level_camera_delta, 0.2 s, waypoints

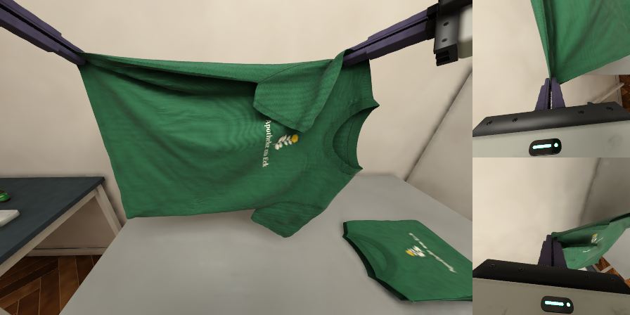R 247 -39 403, -55 34 76, -16 85 -50, 3. L -336 -41 389, 14 50 85, -11 86 -49, 4. Base. Head 0 27. Camera 1395, 0 45 89, 100 0 0

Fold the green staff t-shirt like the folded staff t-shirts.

R500500500500500500498 L500500500500500500498 B500500500 E500500
